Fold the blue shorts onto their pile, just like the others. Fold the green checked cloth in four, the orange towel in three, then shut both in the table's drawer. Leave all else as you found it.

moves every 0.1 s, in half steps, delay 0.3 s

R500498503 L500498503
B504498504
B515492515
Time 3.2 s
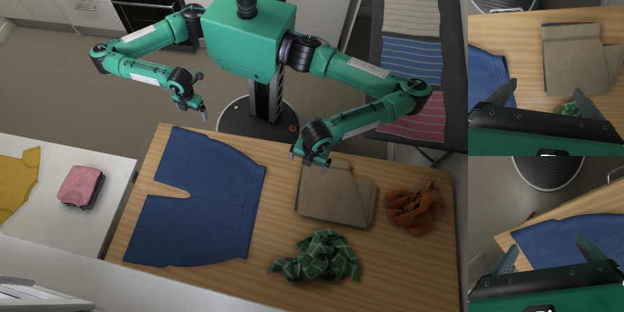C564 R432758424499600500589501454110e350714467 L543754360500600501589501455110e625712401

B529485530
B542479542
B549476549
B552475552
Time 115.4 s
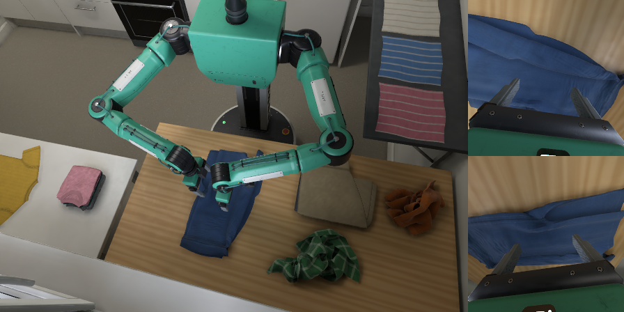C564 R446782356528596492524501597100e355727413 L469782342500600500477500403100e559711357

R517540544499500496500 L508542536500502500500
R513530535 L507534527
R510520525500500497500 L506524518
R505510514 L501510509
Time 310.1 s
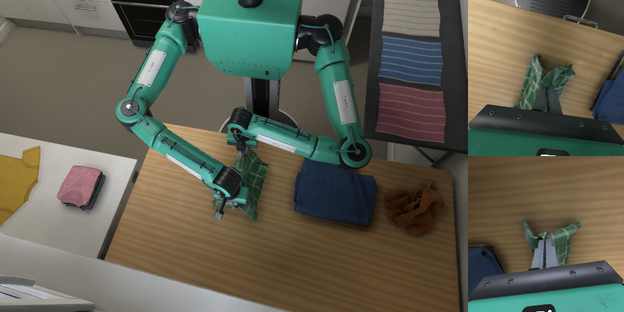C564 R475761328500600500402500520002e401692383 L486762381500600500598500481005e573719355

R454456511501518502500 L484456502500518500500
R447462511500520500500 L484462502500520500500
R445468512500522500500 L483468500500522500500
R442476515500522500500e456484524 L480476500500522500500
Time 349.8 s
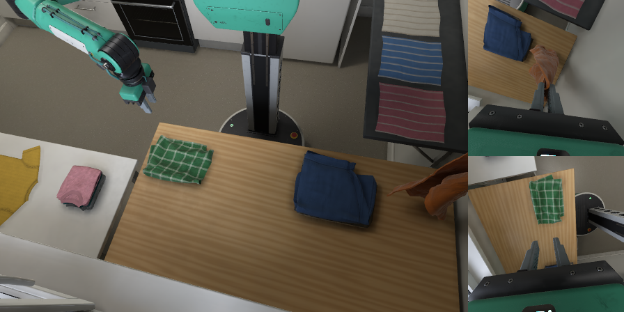C564 R418681382500600500523500597028e344623438 L644667331499600500600501494008e654629423

hold
hold
hold
hold
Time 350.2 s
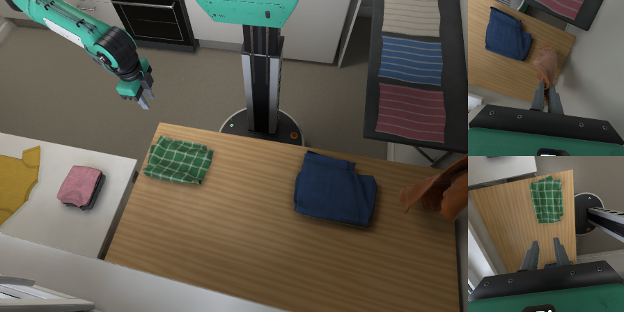C564 R418677382500600500523500597028e344617438 L644663332499600500600501494008e654622423

hold
L497484502
L496472498
L495458496
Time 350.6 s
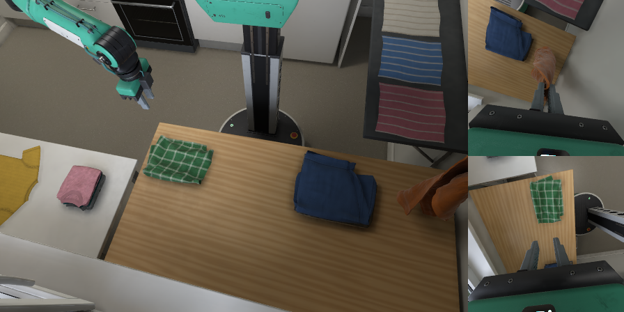C564 R418677382500600500523500597028e344617438 L644663332499600500600501494008e654622423

L492450496
L492444496499500498500
L491440494
L493436493
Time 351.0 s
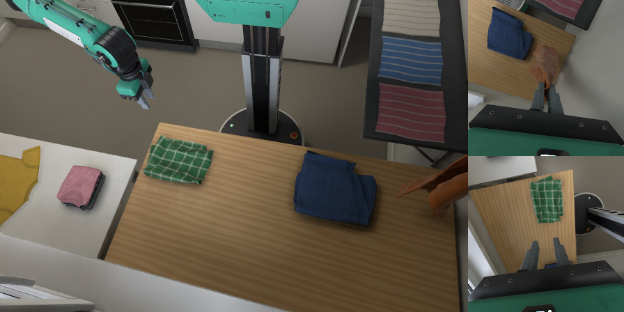C564 R418677382500600500523500597028e344617438 L644657331499600500600501494008e654622422

L494438495
L492444496
L493450497
L493460497
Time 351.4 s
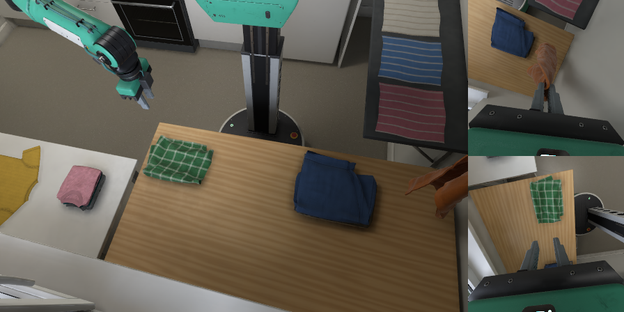C564 R418677382500600500523500597028e344617438 L642645329500600500600500494008e652622417

Re502500499 L494472499e494486485
L496484501e494486492
Le496492498
hold
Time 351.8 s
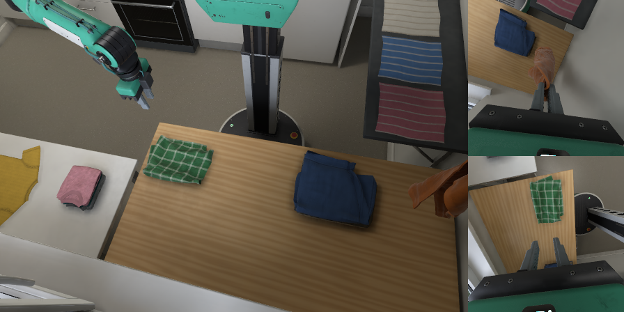C564 R418677382500600500523500597028e344616438 L641637327500600500600500494008e650621412

hold
hold
hold
hold
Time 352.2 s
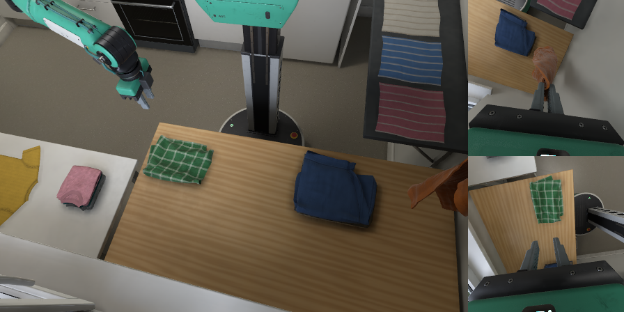C564 R418677382500600500523500597028e344617438 L641636327500600500600500494008e650620411

hold
hold
hold
hold
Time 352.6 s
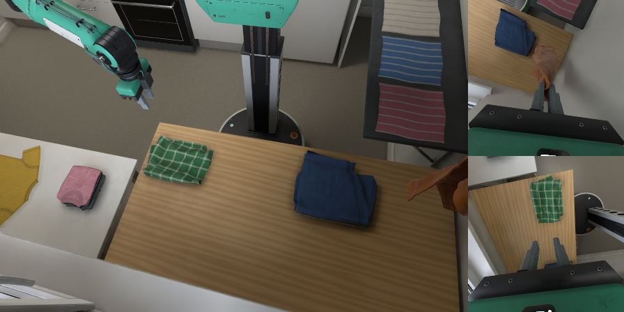C564 R418677382500600500523500597028e344617438 L641636327500600500600500494008e650620411

hold
hold
hold
hold
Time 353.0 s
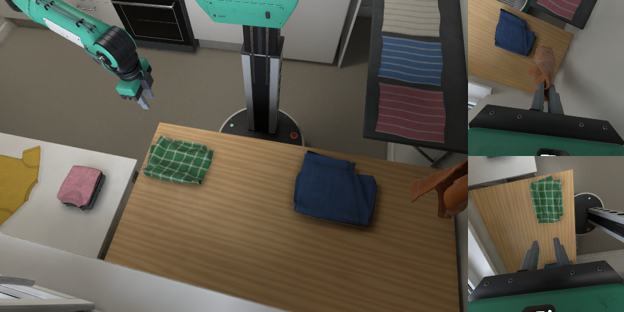C564 R418677382500600500523500597028e344617438 L641636327500600500600500494008e650620411

hold
hold
hold
hold
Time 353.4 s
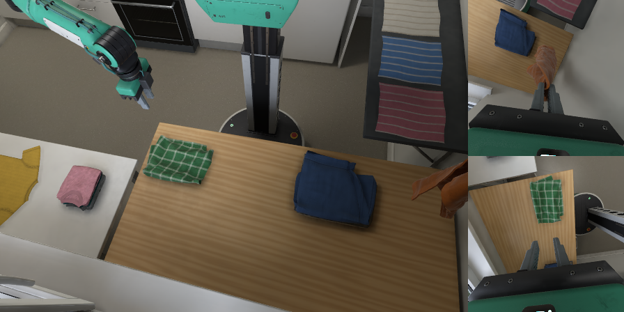C564 R418677382500600500523500597028e344617438 L641636327500600500600500494008e650620411

hold
hold
R498500501499500498540 L486496505499502498500
R499500498499500496540 L471496504499504498500
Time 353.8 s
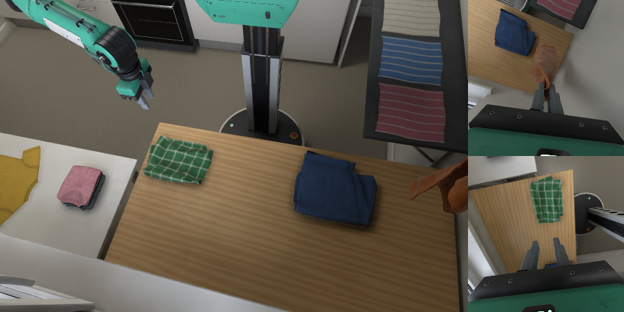C564 R418677382500600500523500597028e344617438 L641636327500600500600500494008e650620411

R498500494498500494540 L455496503500508500500
R499500491499500491530 L442498502500510500500
R500500490497500490500 L434498503500512500500
R500500490497500490500 L429496504500514500500
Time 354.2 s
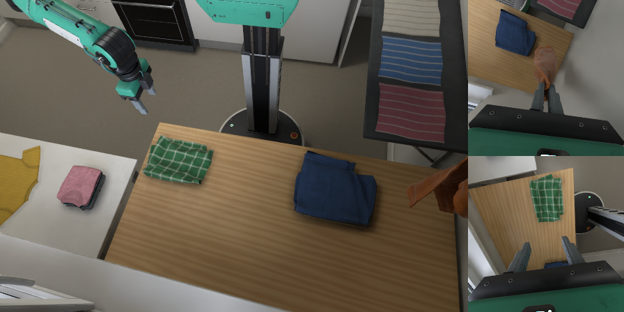C564 R418677381502600500523500597068e344617438 L638636327500600499600500492008e650620411

R501502492497500490500 L429496504500514500500
R504502492497500490500 L429498504500514500500
R503502490497500490500 L429498504500514500500
R503502490496500488500 L429498504500516500500
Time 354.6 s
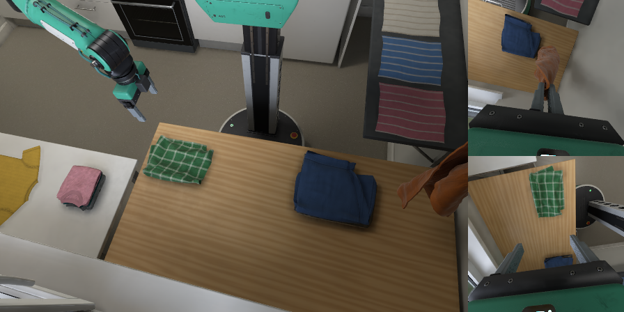C564 R419678378509600498523500597090e343619440 L624636327500600500599499483008e649619409

R503502490496500488500 L427498505500516500500
R503502490497500490500 L429496507500516500500e483492470
R504502492497500490500 L429496507500516500500e482490468
R504504492496502488500 L431498507500516500500e481492467
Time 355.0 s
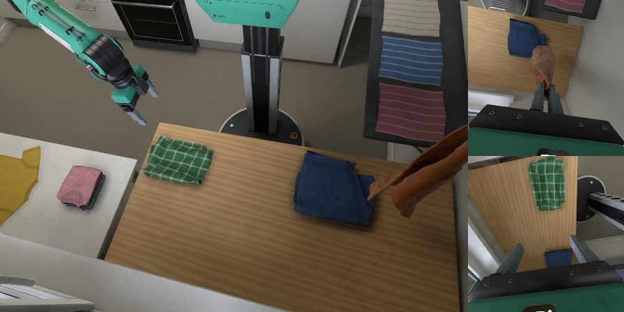C564 R420679376517599496523500597090e342620441 L610636327501600500596499473008e647619404

R504504492496500488500 L430500509501516502500e481490470
R503504493497500490500 L430498509501516502500e478492466
R505504494497500490500 L430496509500516500500
R504502492496500488500 L428498510500518500500
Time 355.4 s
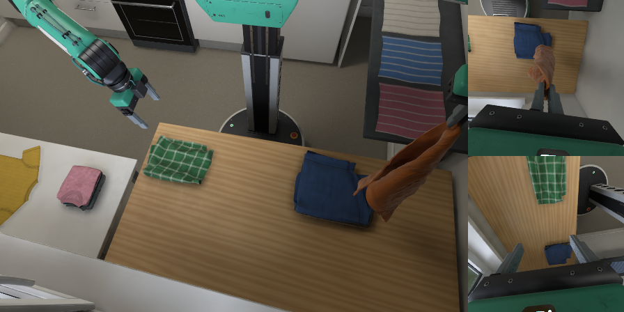C564 R421679373525597494524500597090e342622443 L595636327501600500592499462008e644618398

R504504492496500488500 L429500511500518500500
R505502494496500488500 L429498511500518500500
R508502494496500488500 L431498513500518500500
R506504495497500490500 L432498512500518500500
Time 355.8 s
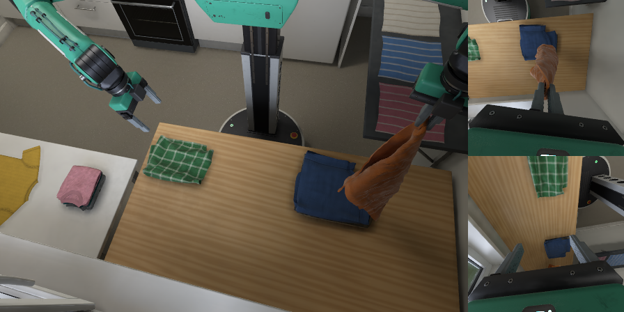C564 R422681371532594493523500597090e341624444 L580636329501600500587500451008e640616392

R506506495497500490500 L432500512500518500500e471488467
R508504494496500488500 L429502511498520501500e472476471
R508504494496500488500 L431502513498520501500e468476469
R506506495496502488500 L432502515500520500500e462484464
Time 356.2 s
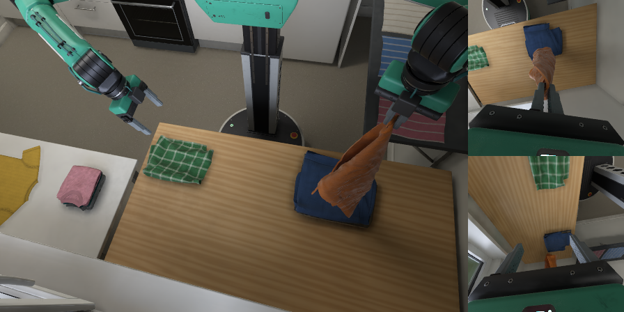C564 R423682369540591491523499597090e341626445 L566636330501600500580499440008e634615385

R508506494496500488500 L431504513500520500500
R508506494496500488500 L432506512501520502500
R510506493496500488500 L432506512501520502500
R509506496497500490500 L433508513500522500500
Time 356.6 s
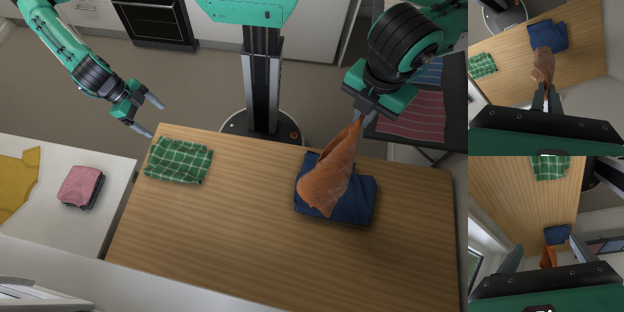C564 R425683368548587489524500597090e340628446 L551638332501600500570499429008e628611378

R509506496497500490500 L433508516500522500500
R509506496496500488500 L433508516500522500500e457480472
R511506495496500488500 L433508513500522500500e454470474
R509508496496500488500e500508497 L434508515498522501500e454478474
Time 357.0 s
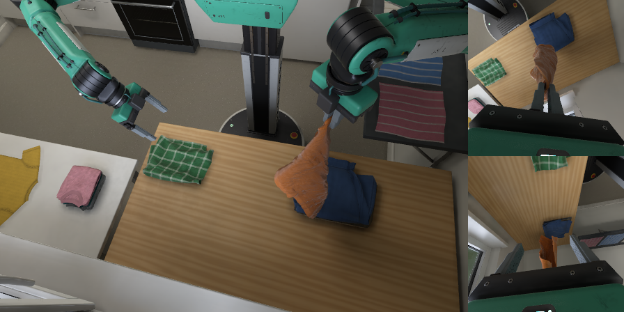C564 R427685366555583487523500597090e340631447 L537640334501600500559500419008e619611371

R512506496496500488500 L433508516498522501500e449492470
R511508495496502488500 L434508515500524500500e446498470
R510508497497500490500 L442508515501522502500e449500473
R509506499499500491500 L451508513501518502500
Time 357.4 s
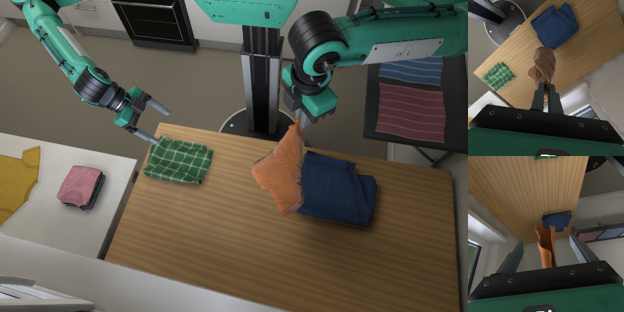C564 R429687364562577485523500597090e340633448 L522642337501600500545500411008e610606365

R509502499499500491500 L462504512500514500500
R508502501498500494500 L475504510500510500500
L489500505
R504498502 L498498504498502501500
